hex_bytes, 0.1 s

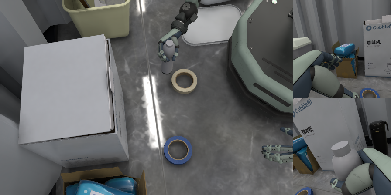R 73 877 519, 11 34 -93, -99 -1 -12, 9, tips 12 24 102, 18 49 103, 3 44 103, -10 54 101. L 346 740 177, -62 66 43, 72 26 64, 81, tips 13 10 103, 18 -89 104, 3 -89 105, -11 -90 102. Camera 1086, -1 92 38, 100 1 0

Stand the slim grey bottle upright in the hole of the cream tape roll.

82172B8698C080B7BBFFF800800800800800800800800800800800800800800800800800800000800800800800800800800800800800800800
